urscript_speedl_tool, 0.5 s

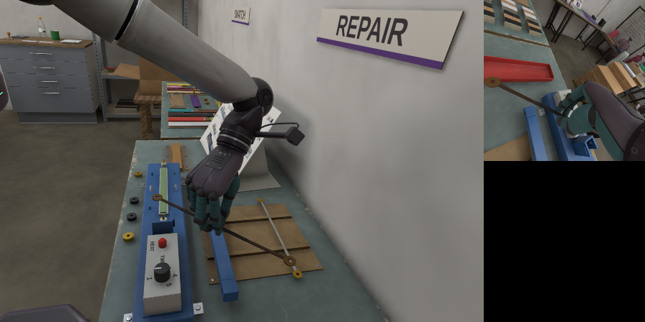R -17 339 409, -1 100 -4, -53 -4 -85, 3, tips 16 35 124, 24 53 126, 6 54 124, -10 41 62, -22 40 56. Base. Camera 511, 4 45 89, 100 -8 0

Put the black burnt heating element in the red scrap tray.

speedl(in_tool([0.184, 0.129, 0.035, -0.01, 0.01, -0.56]), a=5)
rq_move(255)
set_thumb([0.000, 0.000, 0.000])
set_index([0.000, 0.000, 0.000])
set_middle([0.000, 0.000, 0.000])
set_ring([0.000, 0.000, 0.000])
set_little([0.000, 0.000, 0.000])
set_base([0.000, 0.000, 0.000])
